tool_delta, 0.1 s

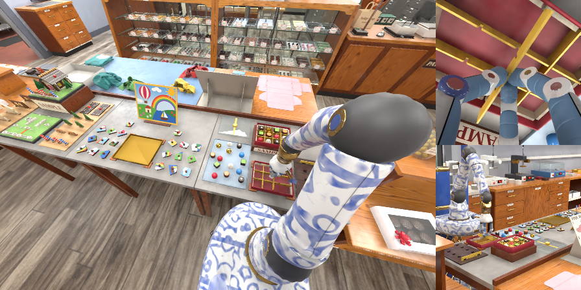R 279 665 322, 2 100 1, -97 2 23, 0, tips 0 -9 147, 6 4 146, -6 4 146. Base. Camera 714, 0 80 61, 100 0 0

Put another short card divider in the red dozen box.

R503500503500500500499t500509495i490493493m510493494 B500500500
